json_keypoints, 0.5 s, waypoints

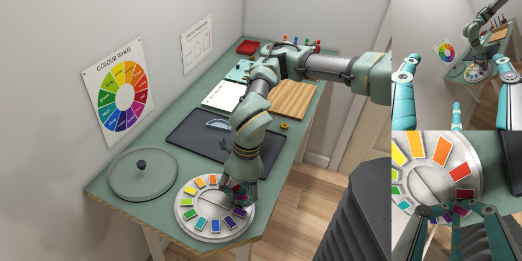R 394 -217 833, 7 11 -99, -100 -1 -7, 18, tips 0 -15 145, 16 8 146, -16 8 146. L 425 107 1051, 23 -97 -7, -97 -22 -4, 142, tips 0 82 147, 71 -41 147, -71 -41 147. Base. Camera 476 229 1460, 4 -75 -66, -100 0 -6
{"right": {"points": [386.3, -230.9, 952.1, 413.0, -217.3, 834.3, 375.3, -217.5, 831.8], "thumb": [0.0, -15.1, 145.5], "index": [15.9, 7.9, 146.2], "middle": [-16.1, 7.6, 146.4]}, "left": {"points": [397.5, 223.5, 1059.3, 345.7, 88.8, 1047.5, 503.6, 125.0, 1053.9], "thumb": [0.0, 82.0, 146.6], "index": [71.1, -41.0, 146.5], "middle": [-71.1, -41.1, 146.5]}, "base": [0.0, 0.0, 0.000]}

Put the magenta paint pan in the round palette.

{"right": {"points": [397.9, -213.6, 949.8, 407.9, -213.8, 829.7, 385.1, -214.0, 829.9], "thumb": [0.0, -9.8, 143.2], "index": [3.2, 3.8, 140.3], "middle": [-3.1, 3.7, 140.4]}, "left": {"points": [397.6, 224.1, 1059.2, 345.8, 89.4, 1047.5, 503.7, 125.6, 1053.7]}, "base": [-0.1, 0.1, 0.000]}
